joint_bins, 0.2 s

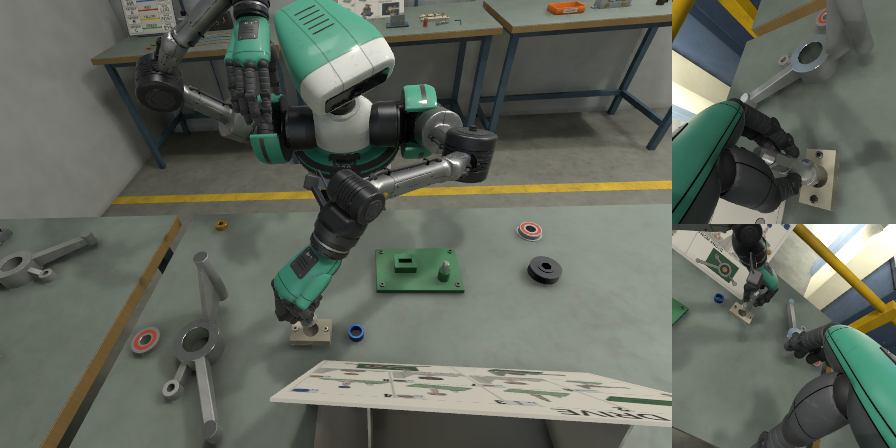R joints 164 40 -73 102 -71 113 -112, 381 -107 314, -1 1 -100, 100 0 -1, 96, tips 15 -12 123, 21 106 124, 4 106 125, -13 107 122, -28 104 102. L joints 125 14 -83 59 101 -70 -9, 677 -37 92, 1 1 -100, -57 82 0, 12, tips 15 -32 124, 24 -59 126, 6 -59 125, -10 -43 56, -22 -42 51. Torso joints 86. Base. Camera 980 77 573, -72 -11 -69, -6 99 -9

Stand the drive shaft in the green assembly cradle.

128 128 128 128 128 128 128 255 128 128 128 128 128 128 128 128 128 128 128 128 128 128 128 130 141 126 143 137 128 122 0 128 128 128 128 128 128 128 128 128 128 128 128 128 128 128 128 128 128 128
